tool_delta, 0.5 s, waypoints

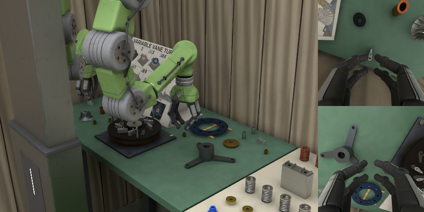R 68 669 1387, -1 100 1, -91 -1 42, 14, tips 19 -15 147, 18 15 147, -18 14 147, -18 -14 146. L -339 723 1827, -9 100 5, -48 0 -88, 12, tips 18 14 147, 18 -14 147, -18 -14 146, -18 14 147. Base. Camera 773, -1 40 92, 100 3 0

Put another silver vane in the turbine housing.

R463455498501500534501t500500500i500500500m500500500r500500500 L500500500500500499501t500500500i500499500m500500500r500500500 B500500500
